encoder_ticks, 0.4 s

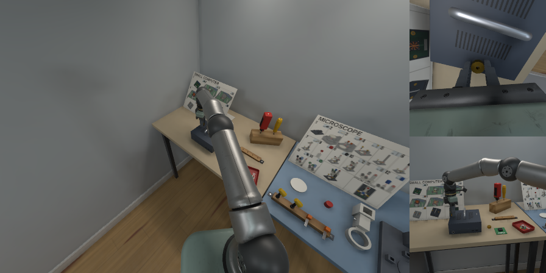R joints -9 70 -5 35 5 75 123, 761 96 93, 0 0 -100, -89 45 0, 25. Torso joints 588. Head -5 46. Camera 13 144 741, 69 -6 -72, -8 -100 0
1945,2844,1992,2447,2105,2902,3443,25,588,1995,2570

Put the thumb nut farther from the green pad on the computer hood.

1942,2843,1982,2449,2113,2901,3493,35,588,1995,2570
